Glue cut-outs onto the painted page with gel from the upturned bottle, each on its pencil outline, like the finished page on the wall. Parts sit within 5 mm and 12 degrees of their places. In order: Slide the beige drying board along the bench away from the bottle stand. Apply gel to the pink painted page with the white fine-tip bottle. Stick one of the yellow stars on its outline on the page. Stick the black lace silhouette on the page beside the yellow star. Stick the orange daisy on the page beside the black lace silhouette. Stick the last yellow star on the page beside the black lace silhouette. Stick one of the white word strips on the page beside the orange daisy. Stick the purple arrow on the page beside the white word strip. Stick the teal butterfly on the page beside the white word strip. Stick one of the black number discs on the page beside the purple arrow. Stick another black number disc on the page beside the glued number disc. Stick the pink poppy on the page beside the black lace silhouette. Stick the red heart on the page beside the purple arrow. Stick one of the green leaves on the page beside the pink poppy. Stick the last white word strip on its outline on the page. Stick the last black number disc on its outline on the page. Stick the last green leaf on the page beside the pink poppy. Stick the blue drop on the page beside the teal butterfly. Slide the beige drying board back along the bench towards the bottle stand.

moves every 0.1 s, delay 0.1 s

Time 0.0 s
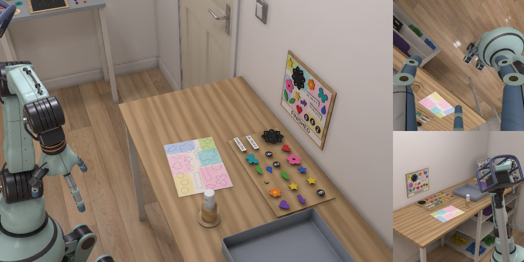C540 R407713443499600500438500579142t500418647i571541647m429541647e362673514

hold
R500499500
R499495499e498495499
R498490498e497488498
R496484497501499499500e495482497
R495480497e494479496
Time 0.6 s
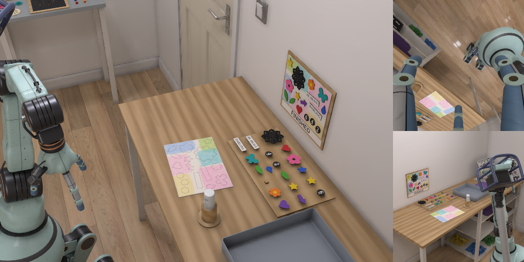C540 R406710443500600500438500578142t500418647i571541647m429541647e361668513

R495474496501500499500e494476495
R495471495e495476494
R495473496e495477495
R496477497501500499500e495478496
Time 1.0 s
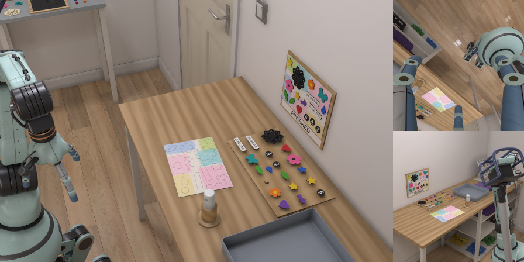C540 R404700441501600501438499578142t500418647i571541647m429541647e359661511

R497478498e495478497
R498479497e496478497
R498481498500500499500e496478498
R498480499e496479498
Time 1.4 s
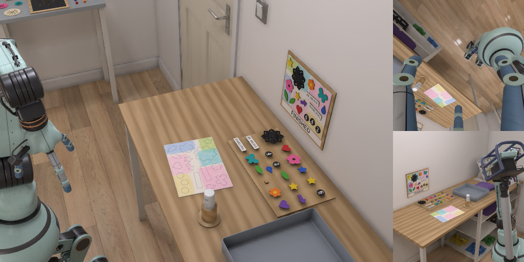C540 R403689440502600502438500578142t500418647i571541647m429541647e357648509

R498480499501500499500e497480498
R499480499e498480497
R500481499e498480498
R500481500e498480499
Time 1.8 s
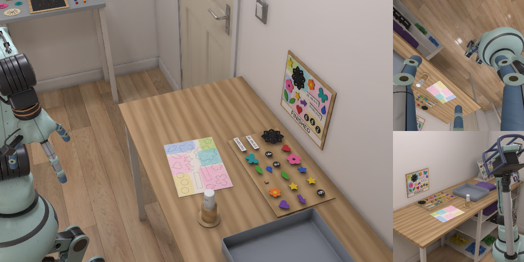C540 R402680439503600503438500578142t500418647i571541647m429541647e356640508

R500481500501500499500e498480499
R500480500e499480499
R500479500e499480499
R500479500500500499500e499480500
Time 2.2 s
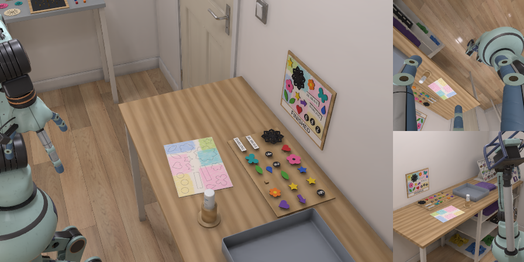C540 R402673439504600504438499578142t500418647i571541647m429541647e356633508

R500481500501500499500e499480500
R501480501501500499500e499479499
R501479501501500499500e499478499
R501477501501500498500e499477499
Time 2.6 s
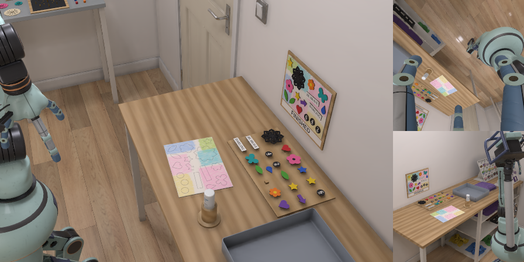C540 R402663440506600505438500578142t500418647i571541647m429541647e355622508

R501478501502500498500e499476499
R501477501502500498500e499475499
R502479501502500498500e498475499
R502484501e497476500
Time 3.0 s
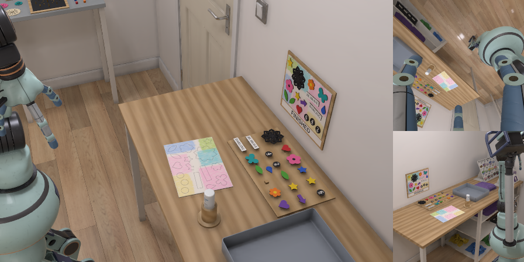C540 R403653440509599508438499578142t500418647i571541647m429541647e355611507

R501490501501500499500e497484501
R500495501e499493501
hold
R498499498
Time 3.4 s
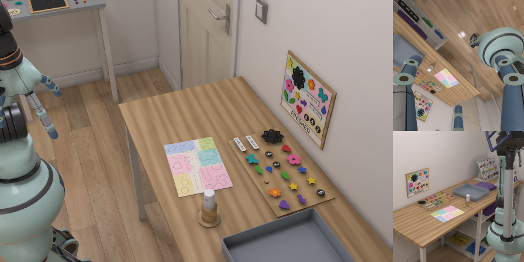C540 R403649441510599509438499578142t500418647i571541647m429541647e354607507

hold
hold
hold
B504498500
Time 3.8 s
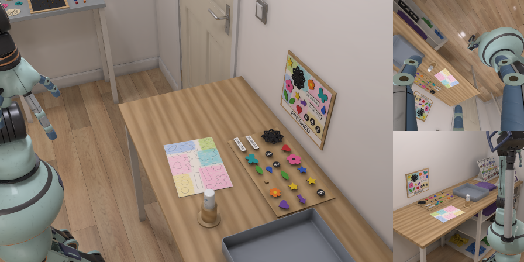C540 R403649440510599509438499578142t500418647i571541647m429541647e354607507

B514494500
B527488501
B539483501
B547479501
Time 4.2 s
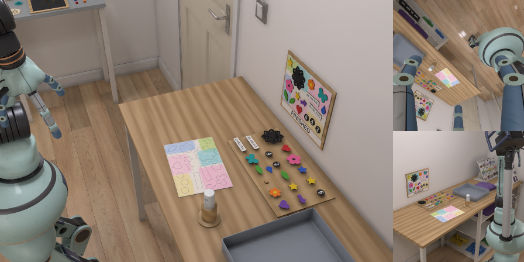C540 R410649442511599509437500578142t500418647i571541647m429541647e365607510

B553477501
B556476501
B555476501
B552477501
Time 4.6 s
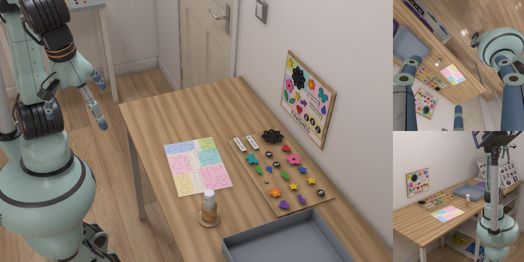C540 R436649449510599509437499578142t500418647i571541647m429541647e390607517

B546479501
B538483501
B526488500
B514494500
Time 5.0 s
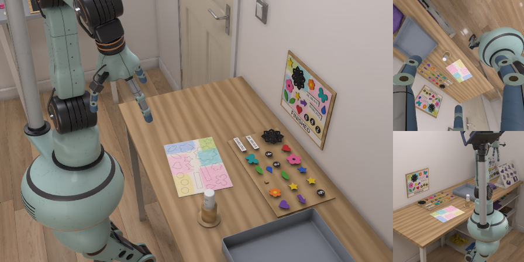C540 R457649455510599509437499578142t500418647i571541647m429541647e408607521

hold
hold
hold
hold
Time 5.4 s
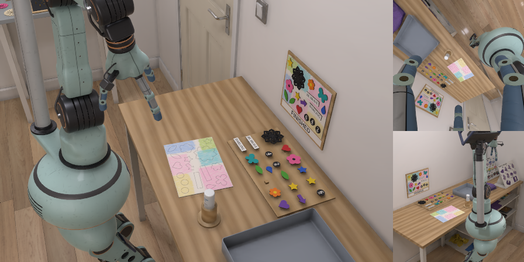C540 R458649455510599509437499578142t500418647i571541647m429541647e409607522

hold
hold
hold
R505501502499492499500
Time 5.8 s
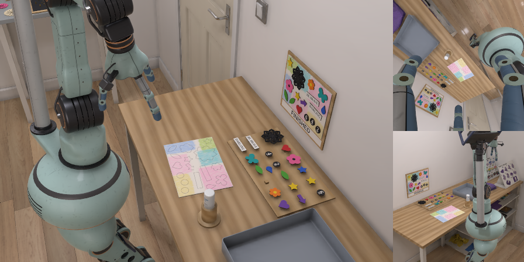C540 R458649455510599509437499578142t500418647i571541647m429541647e409607522

R512503504498484499500
R515504504498482498500
R514504504498482498500
R513505504498482498500
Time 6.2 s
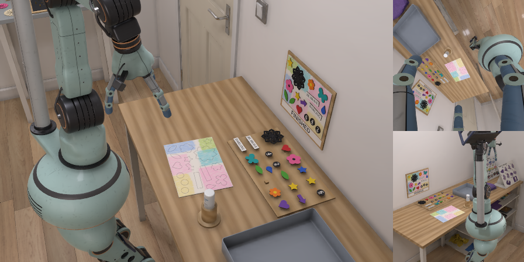C540 R463650457510599509422502562142t500418647i571541647m429541647e409607520

R514507505499482498500
R519510506499482498500
R525514508499483498500
R534521511499486497500
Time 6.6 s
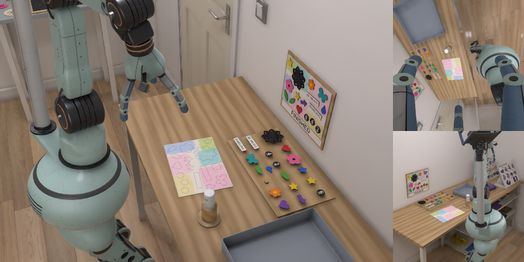C540 R471654459510599509408505538142t500418647i571541647m429541647e410607518

R540527513500488497500
R542531513500490496500
R542533512501492496500
R541534513502493496500
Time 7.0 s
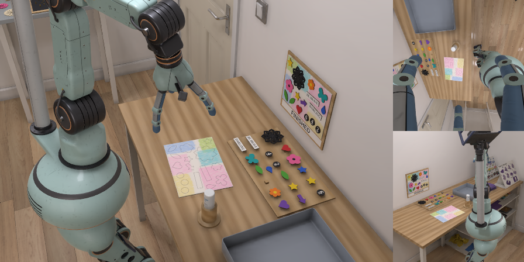C540 R488666464512599511403509521142t500418647i571541647m429541647e416607513

R540534513502493495500
R537533512501492494500
R534531510501490494500
R530527509500487494500
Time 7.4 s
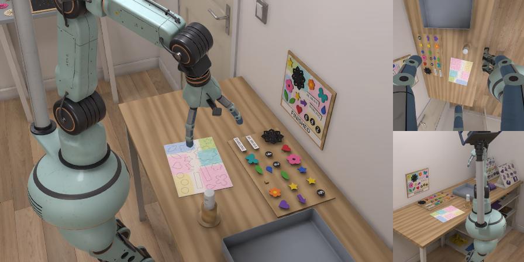C540 R505680469516598515402515509142t500418647i571541647m429541647e425608508

R526525507499484494500
R524524507499483494500
R523522507498483494500
R523522507498483493500
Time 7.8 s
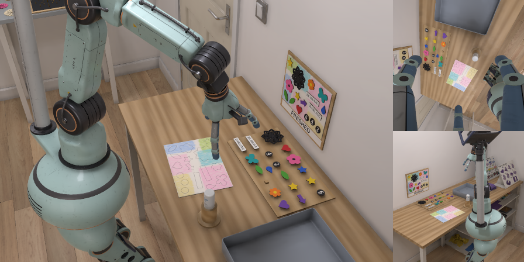C540 R516691472520596518404523485142t500418647i571541647m429541647e433611504

R522522507498482493500
R522522506498483493500
R523522506498483493500
R523523507498483493500
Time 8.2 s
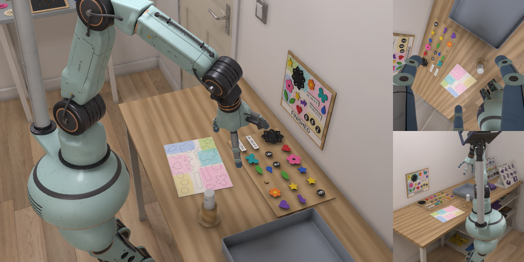C540 R526701475524595521414531460142t500418647i571541647m429541647e440614501

R522523507498483493500
R522522507497483493500
R522522507497483493500
R523523507497483492500
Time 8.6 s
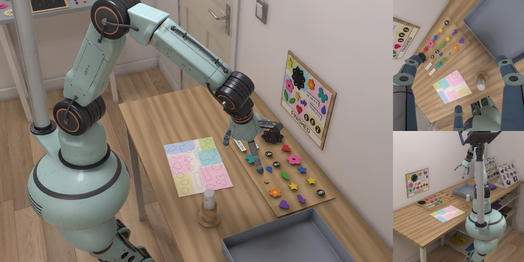C540 R536711478527593524431536438142t500418647i571541647m429541647e449618498

R523523507497484492500
R523522507497484492500
R523523507497483492500
R523523507496484492500
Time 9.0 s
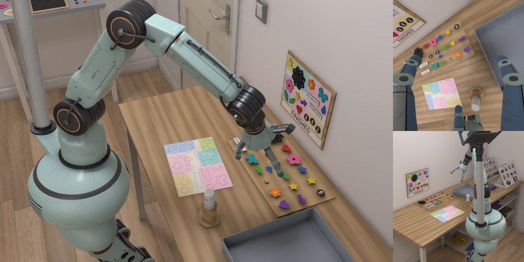C540 R547721481531591527453539421142t500418647i571541647m429541647e459624496

R524523507496484492500
R525524508496484492500
R526525508496484492500
R526525508495484492500
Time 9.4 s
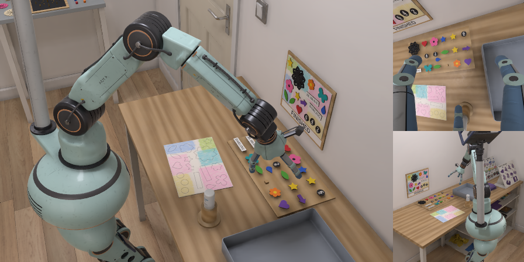C540 R557731484534589530479538410142t500418647i571541647m429541647e468633494

R527526508495484492500
R529526509495484491500
R530527509495484491500
R531528510495484492500
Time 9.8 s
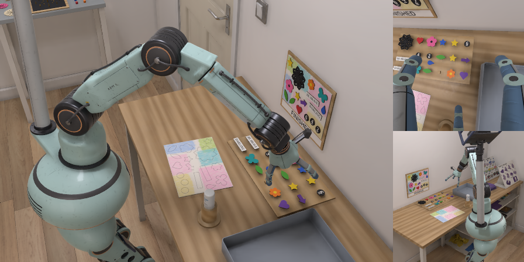C540 R570742488537587532506532405142t500418647i571541647m429541647e478644493

R533530511495484492500
R536532511494485492500
R539533512494486493500
R538533512496490495500
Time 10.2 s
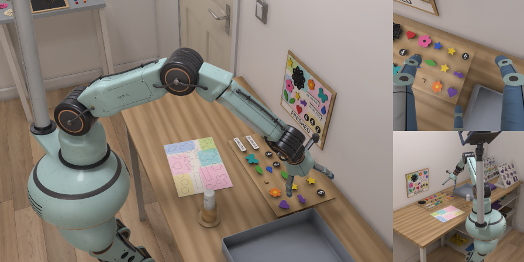C540 R585756492538586533532522408142t500418647i571541647m429541647e490663493

R534532511498495497500
R524529507
R514524504
R506513502
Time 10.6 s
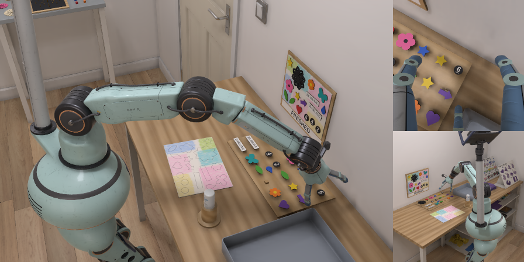C540 R598769496538586534539518410142t500418647i571541647m429541647e496683493

hold
R500499500500500499500
hold
hold
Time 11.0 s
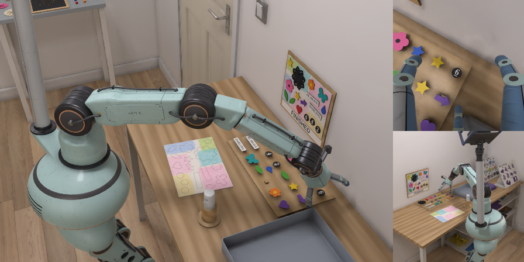C540 R598771496539586534539517410142t500418647i571541647m429541647e496684493

R502506501
R504511503
R503513502
R501510501
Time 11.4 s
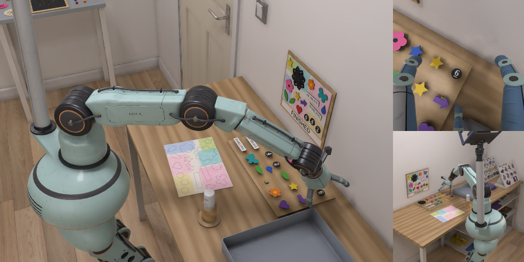C540 R600774497539586534539518410142t500418647i571541647m429541647e497688494

R500507500
R500506501
R498506505
R496506510
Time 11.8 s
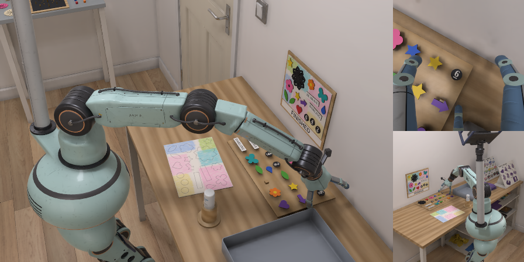C540 R599775497539586533539517409142t500418647i571541647m430541647e497688494

R493505517
R491505523m498496500
R489505529m498495501
R487505532m498491502
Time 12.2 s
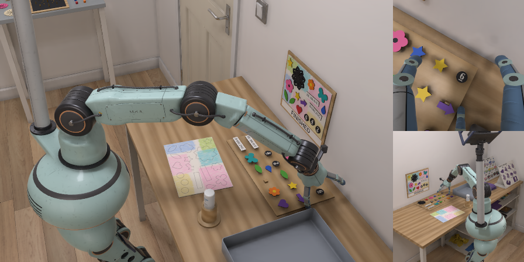C540 R597776504539587532540515410142t500418647i571541647m430548645e496681499

R486505534m498489502
R486505534m499487503
R488505531m499486503
R489505527m501488503
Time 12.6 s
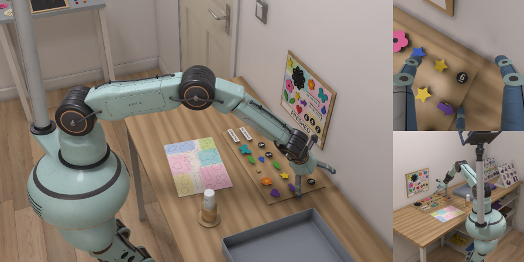C540 R591776517539587532540515410142t500418647i571541647m429547645e495673506

R491505521m501488502
R494505516m500487502
R497505510m500487502
hold
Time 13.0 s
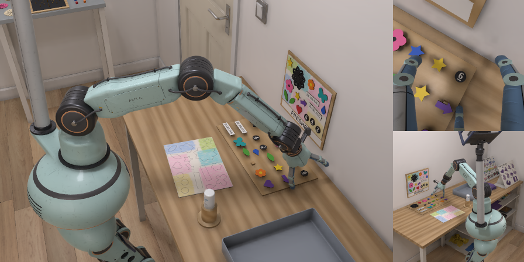C540 R588776524539587532540515410142t500418647i571541647m429542646e494671510

hold
hold
Rm500491501
Rm500492501
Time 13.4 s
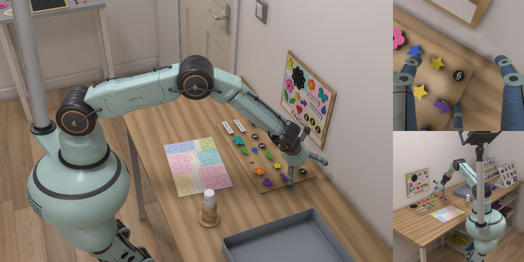C540 R588776525538587532540515410142t500418647i571541647m429538647e494671510

Rm500494501
hold
Rm500496500
R500500503m500497500
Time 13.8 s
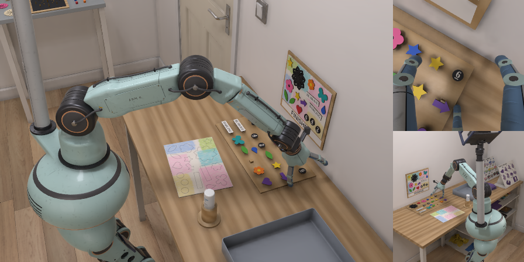C540 R588776525538587532540516410142t500418647i571541647m429537647e494671510

R500489503
R499479500501499498500m499498500
R496476495498494497500m500502500
R494481491494489496500m500505500
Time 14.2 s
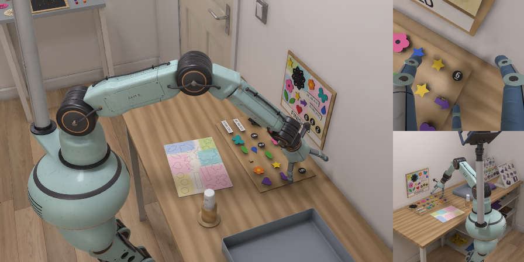C540 R587769525539586533544514411142t500418647i571541647m428535647e492665510

R493488489492486496500m501505500
R493493489491485497500m501504500
R494496488490485498500
R495497488490485498500
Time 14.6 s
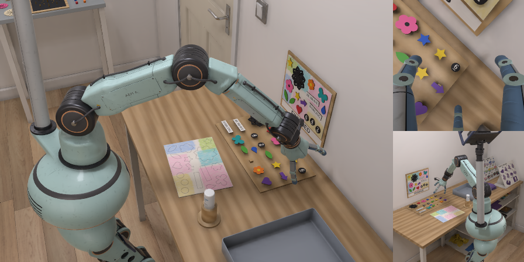C540 R584765520536588530562501422142t500418647i571541647m429541647e490661508

R495498488490485498500
R496499488490486498500
R497499489490486498500
R498500489490485499500
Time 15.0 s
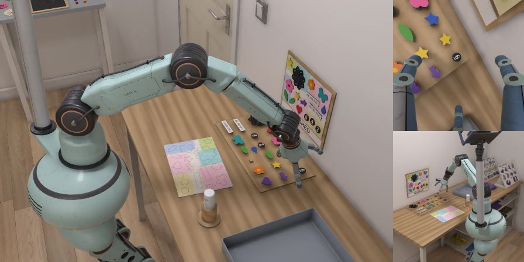C540 R582764514533591524578488438142t500418647i571541647m429541647e490659507

R499500489490485500500
R499501489491485500500
R500501490491485500500
R500501490491484500500
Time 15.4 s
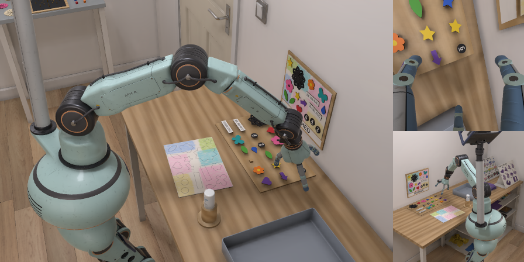C540 R582764509529594518590480460142t500418647i571541647m429541647e490661507

R501502490490484500500
R502502490491485501500
R502502490491485501500
R502503489491484501500
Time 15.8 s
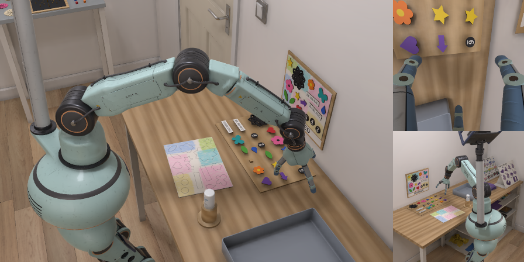C540 R582765505524596511596478486142t500418647i571541647m429541647e491663506

R503503490491484502500
R503504490492484502500
R504505491492484502500
R505505491492484502500
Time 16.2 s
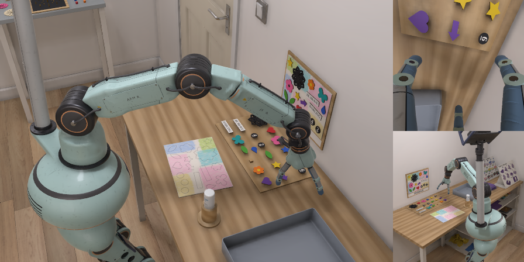C540 R583767500519598504597480512142t500418647i571541647m429541647e493669506

R505507491493484502500
R505508491493483502500
R505509491494483502500
R506511492494484502500
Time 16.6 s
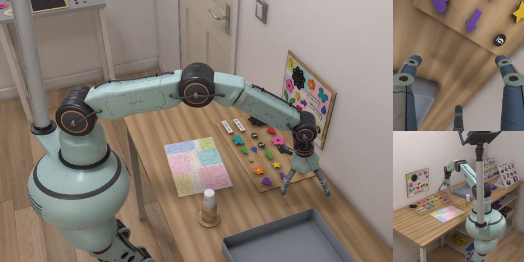C540 R585770496516599499592485535142t500418647i571541647m429541647e495674505

R506514493494484502500
R504517495495485502500
R503519496497489501500
R502517498499494500500
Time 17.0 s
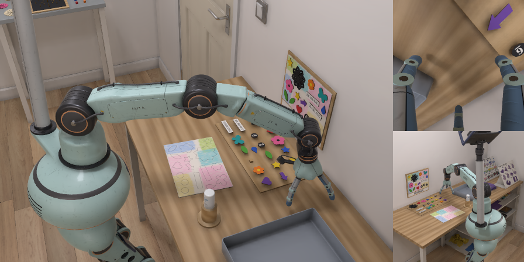C540 R587777493513599495582492557142t500418647i571541647m429541647e498686504

R501510499
hold
R500500500500500500500
hold
hold
